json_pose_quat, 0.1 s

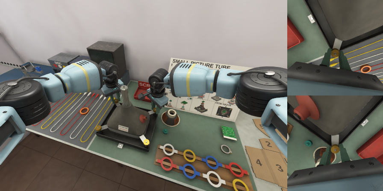R 585 -69 66, -1 0 -100, 81 58 -1, 27. L 656 162 68, 0 0 -100, -58 82 0, 25. Base. Head 0 44. Camera 196 -1 554, 72 0 -70, -1 -100 0
{"right": {"position": [0.585, -0.069, 0.066], "rotation": [0.002, -0.457, -0.890, 0.003], "gripper": 0.027}, "left": {"position": [0.656, 0.162, 0.068], "rotation": [0.002, -0.303, 0.953, -0.001], "gripper": 0.025}, "base": [0.000, 0.000, 0.000], "head": [-0.006, 0.772]}

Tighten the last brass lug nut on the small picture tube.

{"right": {"position": [0.584, -0.069, 0.066], "rotation": [0.003, -0.441, -0.898, 0.003], "gripper": 0.016}, "left": {"rotation": [0.002, -0.316, 0.949, -0.001], "gripper": 0.016}}
